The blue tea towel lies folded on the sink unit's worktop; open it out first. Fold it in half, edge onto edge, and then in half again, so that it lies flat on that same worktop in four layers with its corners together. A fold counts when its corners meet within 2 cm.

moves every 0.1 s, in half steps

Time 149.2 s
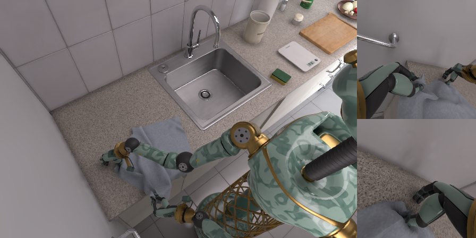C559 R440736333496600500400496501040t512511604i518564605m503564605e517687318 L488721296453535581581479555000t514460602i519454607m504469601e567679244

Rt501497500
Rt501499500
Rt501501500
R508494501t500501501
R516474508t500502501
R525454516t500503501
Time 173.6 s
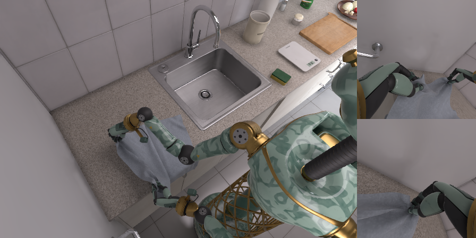C559 R447710348482598498402482488000t512532605i517542605m504540606e519690325 L489705304459525588588485545000t514460602i519454607m504469601e565674239

hold
hold
hold
hold
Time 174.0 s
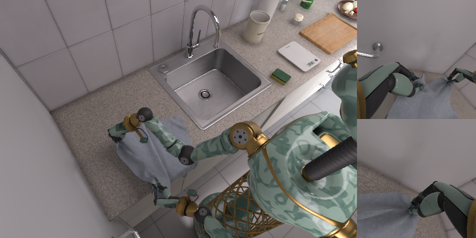C559 R447710348482598498402482488000t512532605i517542605m504540606e519690325 L489705303459525588588484545000t514460602i519454607m504469601e565674239

hold
hold
R516460518498496507500 L511464507504506505500
R529420533497494512500 L515428516507510509500
R534408540497494515500e481478535 L518416519507512512500
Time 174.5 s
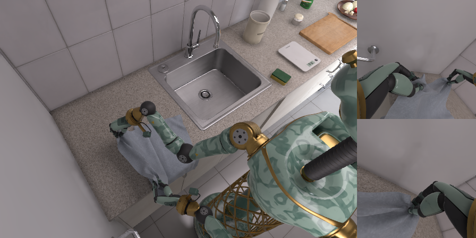C559 R449701352478598497404478486000t512532605i517542605m504540606e517688327 L490698305462521590590486541000t514460602i519454607m504469601e564671237

R534408540497492515500e482474542 L518416519507514512500
R532410538497492515500e478466540 L516416521510514513500
R530412535497492515500e477462538 L518418519510512513500
R529416531497492515500e481462538 L521422517506512508500
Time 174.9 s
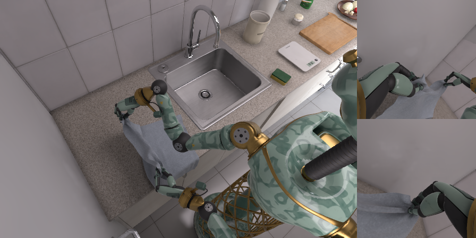C559 R455682360467594493408466481000t512531605i517542605m504540606e513682336 L493679310469513594594492532000t514460602i519454607m504469601e563663234

R530420525495490516500 L522424516504512505500
R530422522494490518500 L524424517504512505500
R532424521494490518500e490460536 L525424516504512505500
R532426521496490518500e503470549 L525426516504512505500
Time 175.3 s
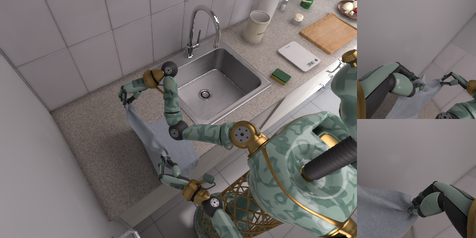C559 R460664366456589486414454476000t512531605i517542605m504540606e510673343 L498663314477510597597495523000t514460602i519454607m504469601e562651233

R530426519496490518500e514478557 L526426518505512504500
R530426519494490518500e518474559 L529426518505512504500
R533428520494490518500e518470552 L531428517504510505500
R536430520494492518500e517470545 L534428517501508502500
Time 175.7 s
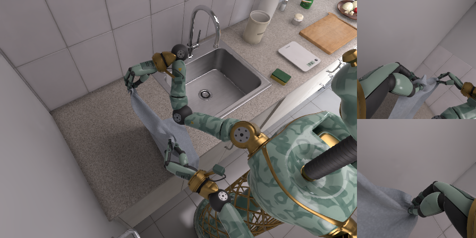C559 R465650370447583480422444472000t512531605i517542605m504540606e513667356 L502648317485507599599496516000t514460602i519455606m504469601e563639233

R538430519494494518500e516466541 L538428519
R540430519494494518500e517466535 L540428519500502500500
R543430520492496519500e519466534 L543428520
R543432520491496517500e519464531 L544430521499502498500
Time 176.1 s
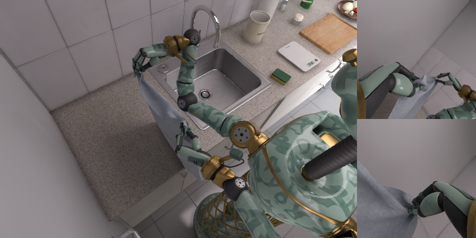C559 R474632375437573473433432472000t512531605i517541605m504540606e517659364 L511631323488507599599496513000t514460602i519455606m504469601e568623235

R542432521494496518500e519460528 L543430522
R539434520494496518500 L540430519
R535438516492496516500 L537434515498500501500
R529442511494496515500 L531438511501498502500
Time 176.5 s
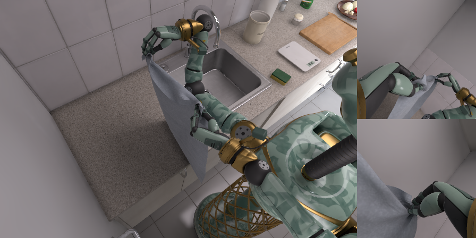C559 R481618379430563467442422474000t512531605i517541605m504540606e522651370 L519616327488509599599495512000t514460602i519455606m504469601e579608241

R523444507495498514500 L525442509505496504500
R520448502494500512500 L519448505508496507500
R516454501495500509500 L516454501508494507500
R510472500498500507500 L510472497
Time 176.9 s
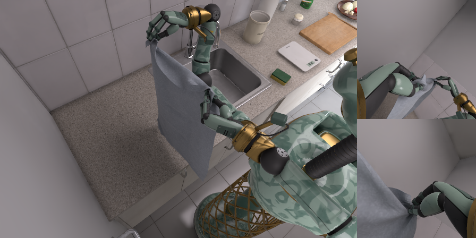C559 R485606380425556464449417477000t512531605i517541605m504540606e528645374 L523604329484504599599498516000t514460602i519455606m504469601e586602245

hold
hold
hold
hold
